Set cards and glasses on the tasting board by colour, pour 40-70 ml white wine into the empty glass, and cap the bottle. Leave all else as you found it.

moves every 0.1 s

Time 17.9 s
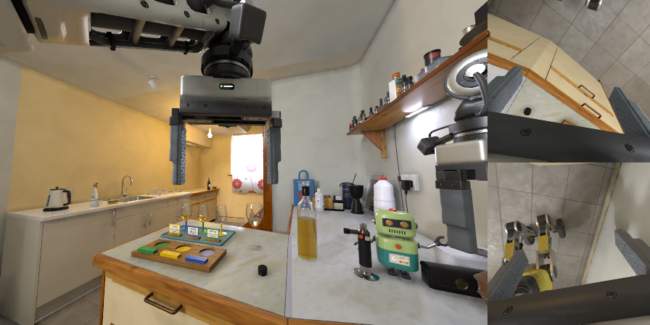C495 R576520300500600500600500508110e600492238 L489500301500600500400500492110e444480256 E496496

hold
R500498500 L500498500
R500493500e500493500 L500493500e500493500
R500487500e500486500 L500487500e499485500
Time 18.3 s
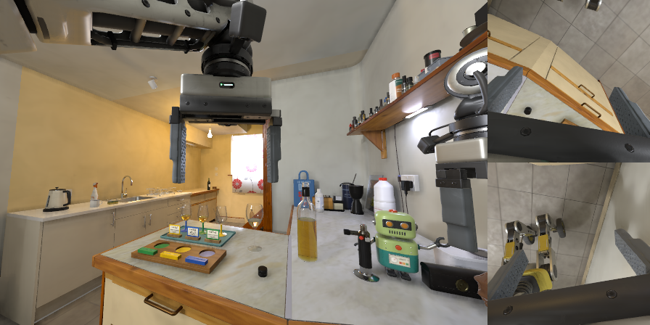C495 R576520300500600500600500508110e600493238 L489500301500600500400500492110e445481256 E496496

R500481500e500480500 L500481500e499480500
R500476500e499478501 L500476500e502480501
R500473500e498477501 L500473500e510477494
R500476500e499478501 L500476500e507477494
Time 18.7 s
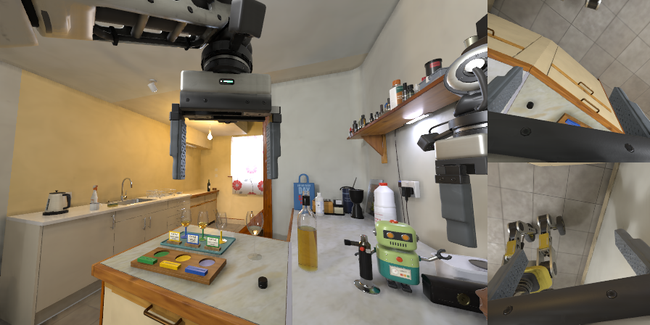C495 R576518300500600500600500508110e599493238 L489499301500600500400500492110e447481255 E496496

R500479499e500479500 L500479499e501478498
R500480500e500479500 L500480501e499479500
R500480501e500479500 L500479501e499479501
R500480500e500479500 L500479500e498479502
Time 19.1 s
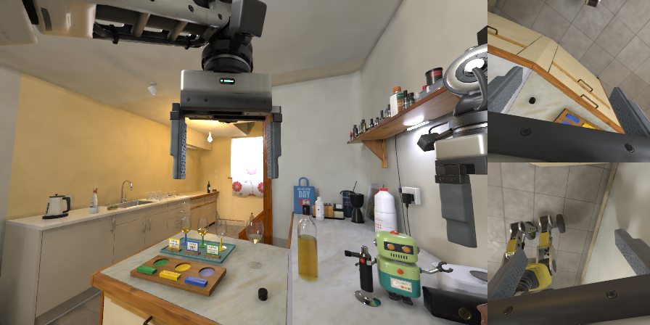C495 R576519300500600500600500508110e599493238 L489499301500600500400500492110e447481255 E496496

R500479500e500479500 L500479500e500479499
R500479500e500480500 L500480500e499479500
R500479500e500479500 L500479500e501479499
R500479500e500479500 L500479500e501479499
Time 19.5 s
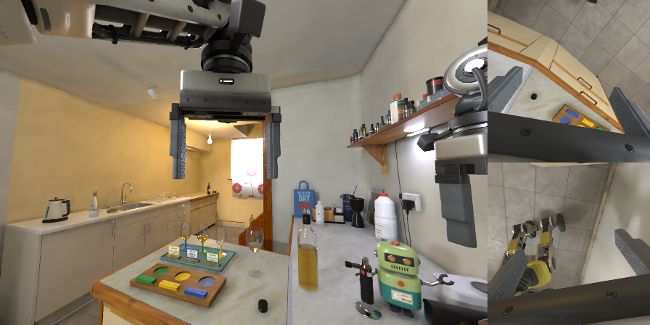C495 R576518300500600500600500508110e599493238 L489499301500600500400500492110e447481255 E496496

R500480500e500480500 L500480500e498480502
R500483500e502481499 L500483500e493481506
R500488500e503484499 L500488500e492482504
R500494500e502491499 L500494500e496489501
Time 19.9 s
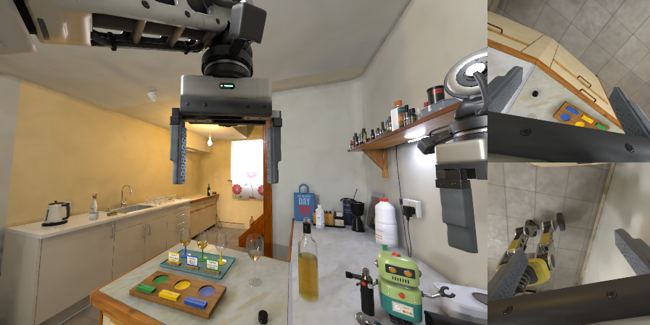C495 R576520300500600500600500508110e600493238 L489501301500600500400500492110e445481256 E496496

hold
hold
hold
hold
hold
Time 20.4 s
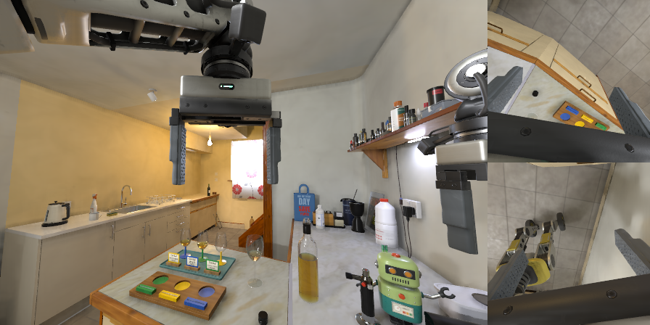C495 R576520300500600500600500508110e600492238 L489500301500600500400500492110e444480256 E496496

B500500505
B500500517
B500500531
R498500501 B500500543
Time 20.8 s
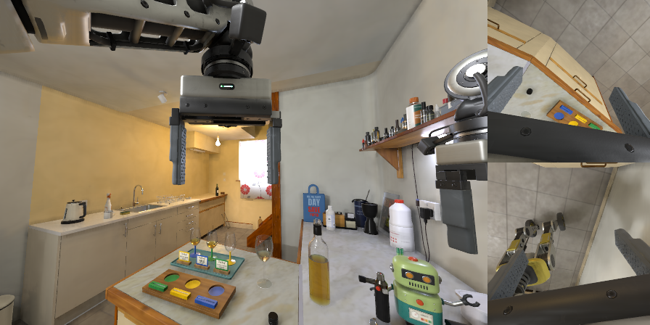C495 R576520300500600500600500508110e600492236 L489500301500600500400500492110e445480257 E496496

B500500554
L499500500 B500500563
B500500570
B500500574
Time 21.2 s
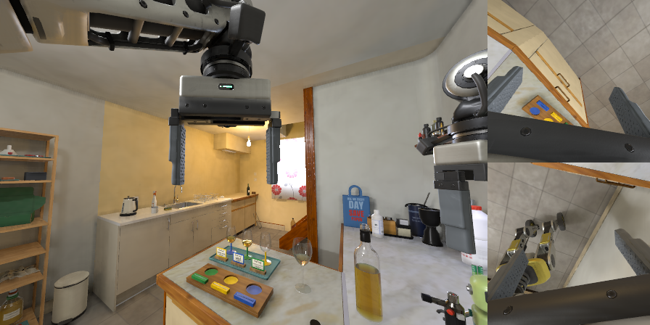C495 R576520300500600500600500508110e600492235 L489501301500600500400500492110e445480257 E496496

B500500575
B500500572
B500500568
B500500561
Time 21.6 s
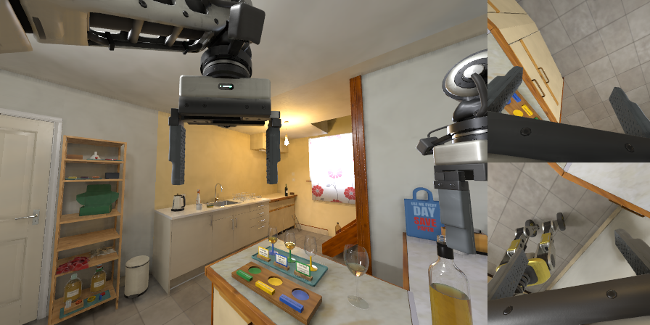C495 R576520300500600500600500508110e600492235 L489500301500600500400500492110e445480257 E496496

B500500551
B500500540
B500500527
B500500513
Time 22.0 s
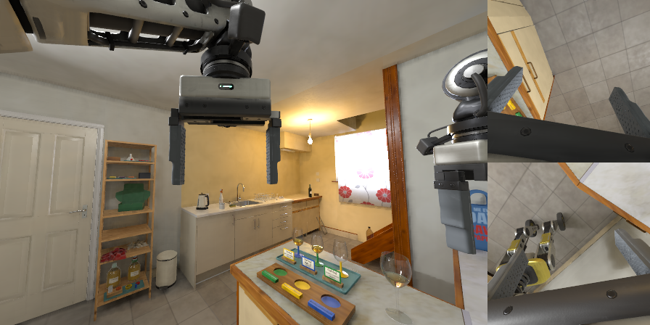C495 R576520300500600500600500508110e600492237 L489500301500600500400500492110e445480256 E496496

R501500499 L501500500 B503500503
B511500499
B521500499
B531500500
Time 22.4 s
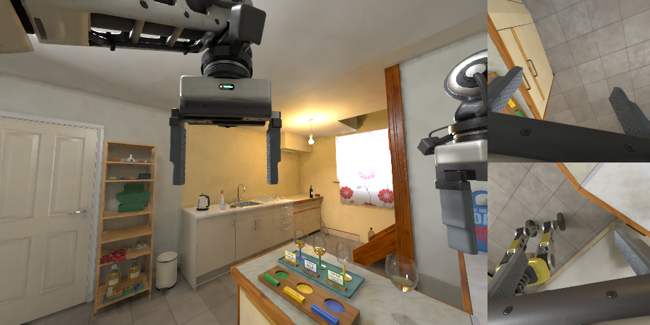C495 R576520300500600500600500508110e600492237 L489500301500600500400500492110e444480255 E496496

B539500501
B547500501
B554500500
B560500500
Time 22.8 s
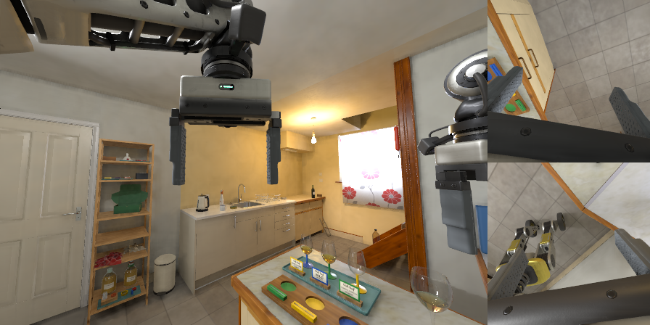C495 R576520300500600500600500508110e600492235 L489500301500600500400500492110e445480253 E496496

B564500500
R500500501 B567500500
B569500500
B569500500
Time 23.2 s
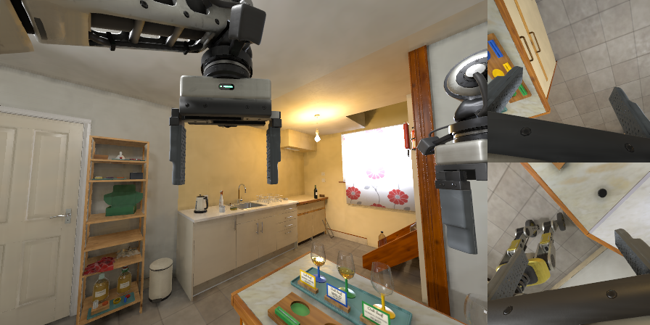C495 R576520300500600500600500508110e600492238 L489500301500600500400500492110e444480256 E496496

B567500500
B564500500
B560500500
B555500500
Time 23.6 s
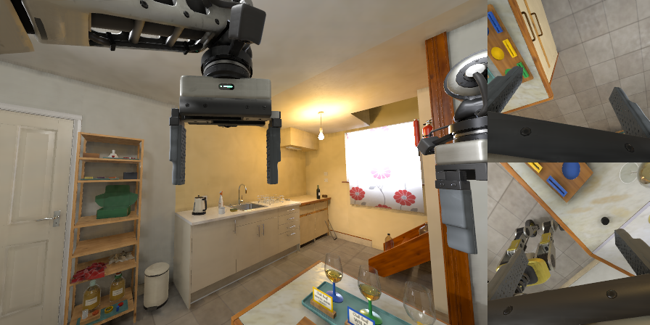C495 R576520300500600500600500508110e600492235 L489501301500600500400500492110e445480253 E496496

B548500500
B540500500
B532500500
B523500500
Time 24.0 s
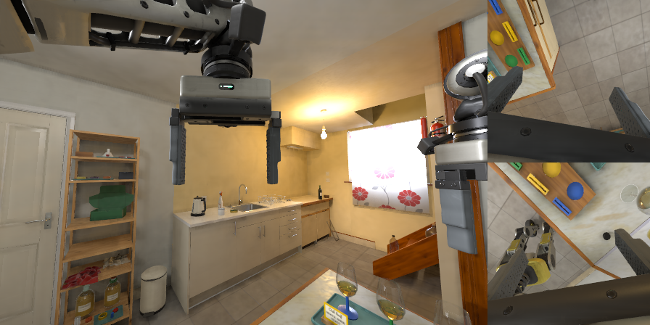C495 R576520300500600500600500508110e600492236 L489501301500600500400500492110e445480254 E496496

B513500500
B504500499
B500500494
B499500486
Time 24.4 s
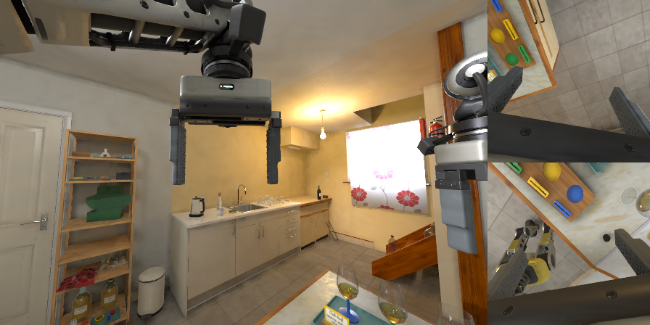C495 R576520300500600500600500508110e600492239 L489500301500600500400500492110e444480256 E496496

B500500477
L501500501 B501500468
R501500500 B501500460
R501500499 B500500452
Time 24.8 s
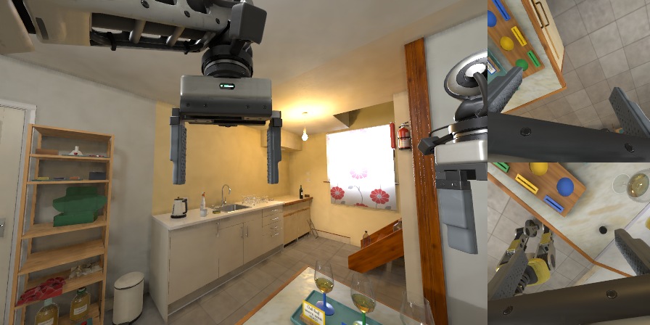C495 R576520300500600500600500508110e600492238 L489500301500600500400500492110e445480256 E496496

B500500445
R501500499 B500500439
L501500500 B500500434
B500500429
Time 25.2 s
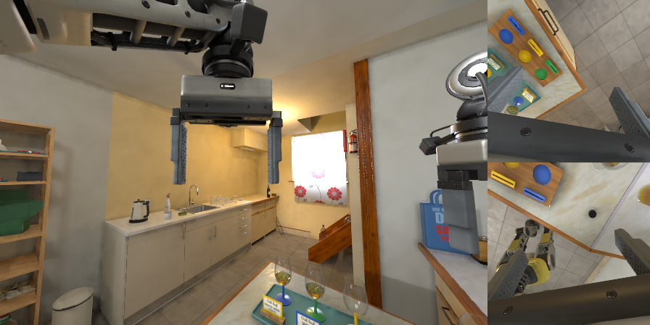C495 R576520300500600500600500508110e600492240 L489500301500600500400500492110e444480255 E496496

B500500425
B500500422
B500500420
B500500418
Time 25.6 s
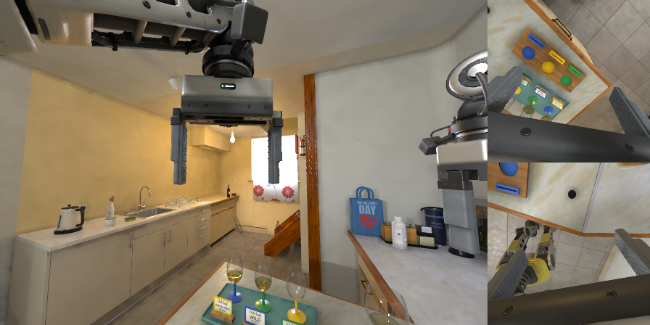C495 R576520300500600500600500508110e600492241 L490500301500600500400500492110e444480254 E496496

B500500417
R500500499 B500500418
L500500500 B500500420
B500500422
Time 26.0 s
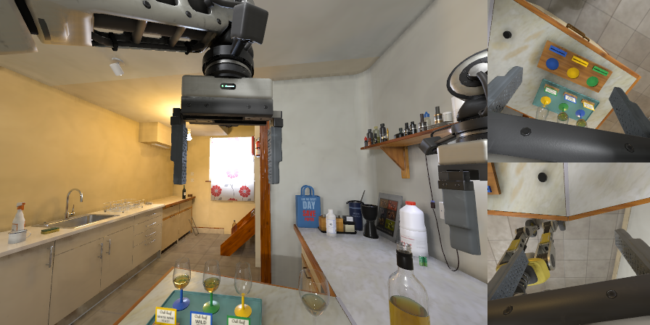C495 R576520300500600500600500508110e600492240 L490500301500600500400500492110e444480255 E496496

B500500425
B500500429
B500500434
B500500440
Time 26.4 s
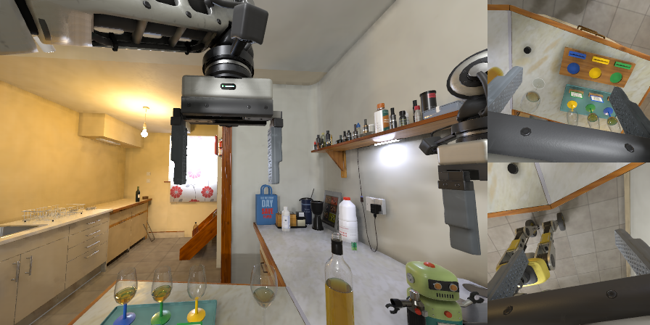C495 R576520300500600500600500508110e600492240 L490500301500600500400500492110e444480255 E496496

B500500446
L499500500 B500500453
R499500501 B500500461
B500500469
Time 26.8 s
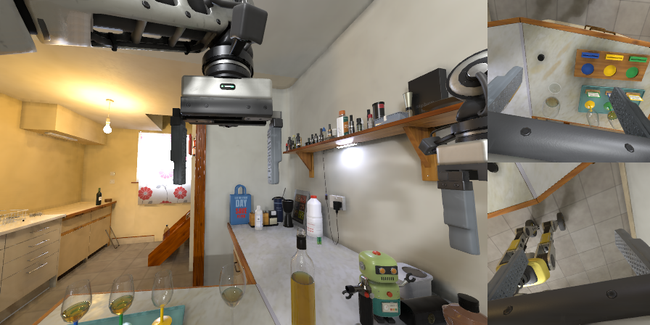C495 R576520300500600500600500508110e600492239 L489500301500600500400500492110e444480256 E496496

B500500477
L499500500 B500500486
R499500501
hold
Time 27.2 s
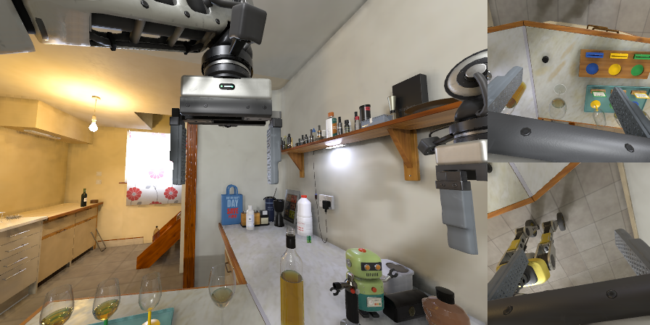C495 R576520300500600500600500508110e600492238 L489500301500600500400500492110e444480256 E496496

hold
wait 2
E503508
E510531
E521564
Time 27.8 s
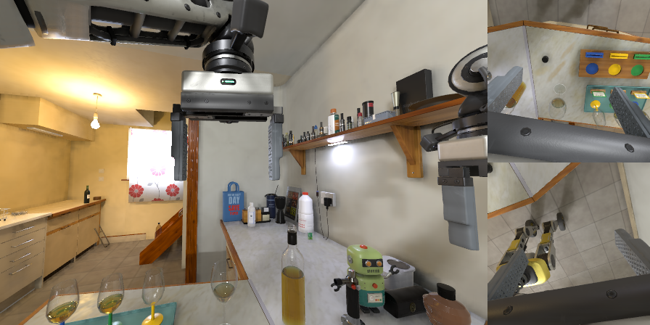C496 R576520300500600500600500508110e600492237 L490500301500600500400500492110e445480256 E496497

E532596
E540620
E543628
E541620
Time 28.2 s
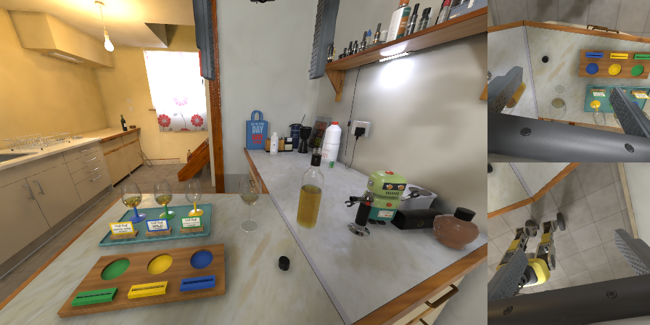C519 R585510288500600500600500494110e601482223 L500490301500600500400500506110e449470263 E504520

E533596
E520560
hold
hold
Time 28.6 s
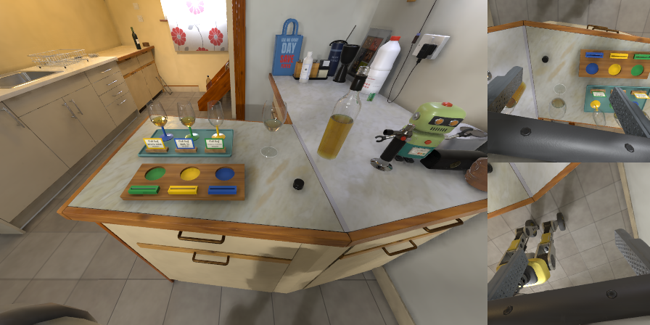C542 R593501279500600500598500481110e599473212 L510481303500600500402500519110e455461273 E511543

hold
hold
hold
hold
L497506505500497500500
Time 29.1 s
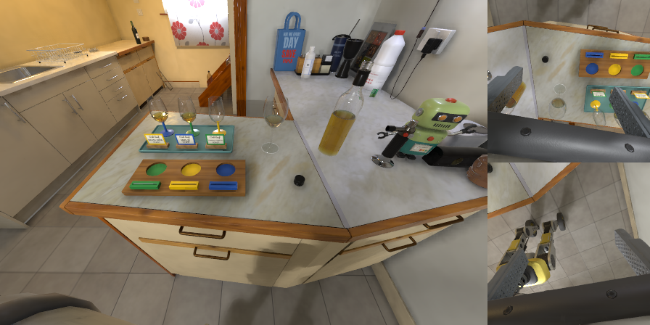C543 R593501279500600500598500480110e599472212 L510481304500600500402500520110e455461273 E512544

L494512510500493500492
L491520517500489500500
L488525522500485500494
L486530525500483500500
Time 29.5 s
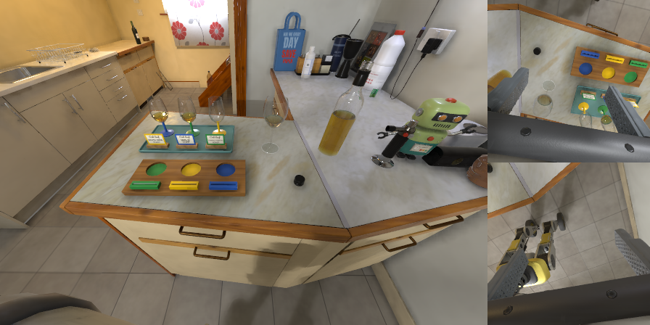C543 R593501279500600500598500480110e599472212 L506490312500600500400500501096e449461276 E512544

L485532527500482500493
L484532528500481500500e483507515
L484531528500481500494e484510518
L485530528500481500500e486510517
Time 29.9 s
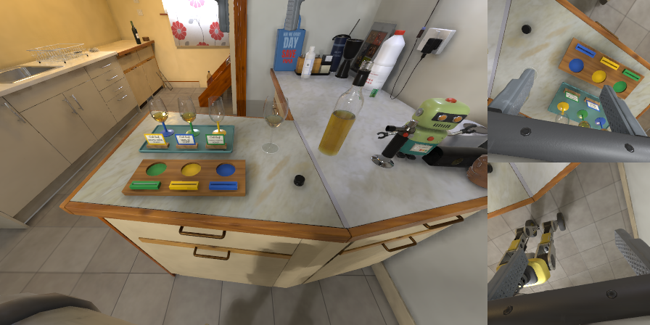C543 R593501279500600500598500480110e599472212 L499504324500600500404500473083e442464283 E512544

L485530528500481500493e486513519
L484530527500481500500e487513517
L484529527500481500494e489513516
L485528528501481500500e491514516
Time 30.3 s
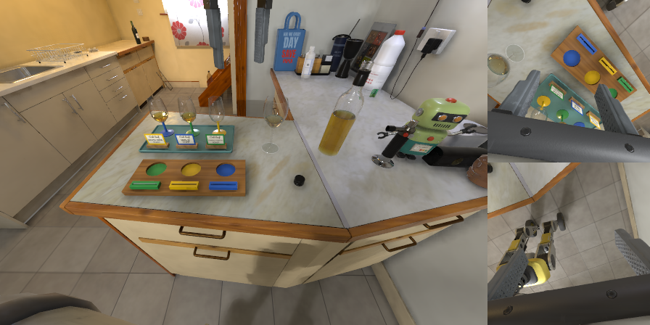C543 R593501279500600500598500480110e599472212 L493517336500600500415500447070e437470290 E512544

L485528528501481500493e490517518
L484529528500481500500e491518518
L484529528500482500494e492519518
L484529528500482500500e494520517
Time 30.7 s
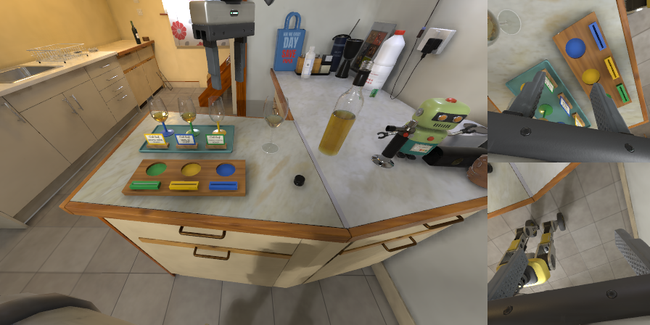C543 R593500279500600500598500480110e599472212 L486529348500600500434500425057e433477298 E512544

L485529528500481500493e493523518
L485531528500481500500e495522517
L485532528501481500494e495524516
L484534527501481500500e497524515
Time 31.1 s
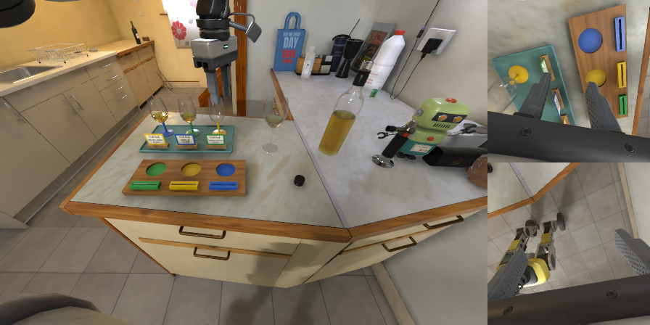C543 R593500279500600500598500480110e599472212 L479543360500600500458500409044e431487305 E512544

L484536527500481500494e500524514
L484539528500481500500e501528515
L485542528501482500495e503529515
L486540525501483500500
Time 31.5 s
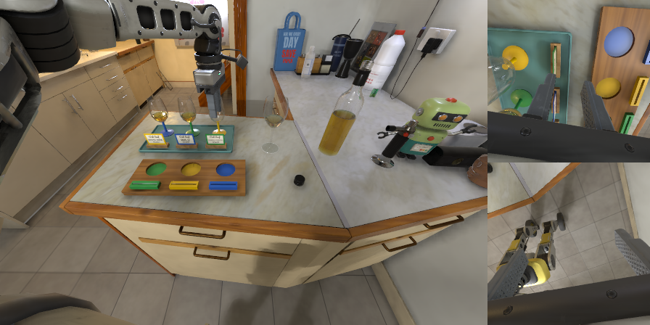C543 R593500279500600500598500480110e599472212 L473558370500600500481500402033e431499312 E512544

L489536521500486500500
L492527515500490500500
L494518510501493501500
L497508505
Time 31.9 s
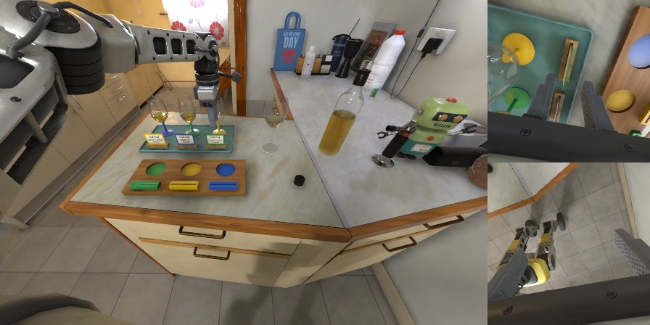C543 R593500279500600500598500480110e599472212 L469571378500600500499500400033e434507315 E512544

L500503502500499500497
hold
L500500500
hold
hold
